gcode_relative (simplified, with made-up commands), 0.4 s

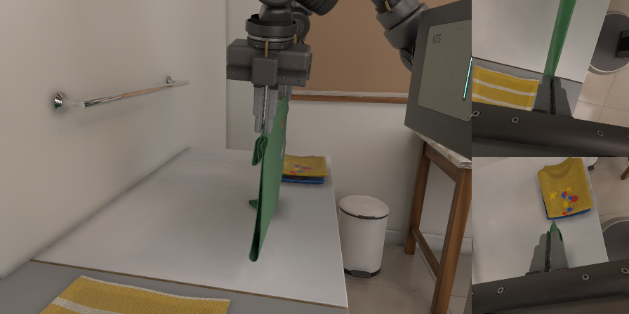R 428 -213 280, 1 -53 -85, -99 11 -8, 4. L 477 183 281, 5 -25 -97, -99 12 -8, 4. Camera 471 714 384, 9 -95 -29, -100 -9 1

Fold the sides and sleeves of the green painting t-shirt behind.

T1 G91 G1 X-24.2 Y2.9 Z-25.5 A0.1 B1.2 C0.2 S2.8
T2 G91 G1 X-23.3 Y3.0 Z-25.1 A-0.1 B1.2 C0.1 S2.9
